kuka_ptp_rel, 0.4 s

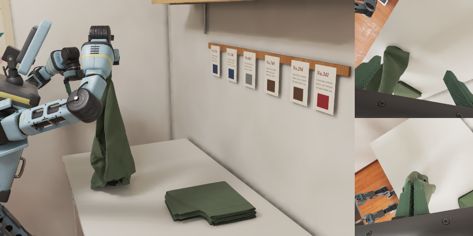R joints 127 36 -51 92 -70 102 -2, 467 -139 1317, 19 52 -83, 94 -34 0, 3. L joints 126 65 -68 120 116 -97 -1, 392 256 1170, 12 -30 -95, 89 46 -3, 110. Torso joints 439. Base. Camera 148 -1846 1589, 33 91 -26, 94 -35 -3

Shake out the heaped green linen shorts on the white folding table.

R: PTP_REL {A1 7.33, A2 -6.34, A3 1.33, A4 -11.56, A5 -0.91, A6 0.40, A7 0.14}
R: GRIP(2.1)
L: PTP_REL {A1 -3.39, A2 3.68, A3 1.28, A4 0.71, A5 0.76, A6 5.15, A7 -7.52}
